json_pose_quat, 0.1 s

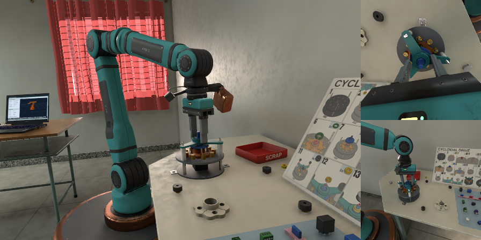R 409 -230 107, 0 0 -100, -60 80 0, 50. Camera 490 -923 282, -19 97 -17, 98 18 -6
{"arm": {"position": [0.409, -0.230, 0.107], "rotation": [0.001, -0.314, 0.949, 0.001], "gripper": 0.050}}

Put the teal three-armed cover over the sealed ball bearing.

{"arm": {"rotation": [0.000, -0.314, 0.949, 0.001], "gripper": 0.056}}
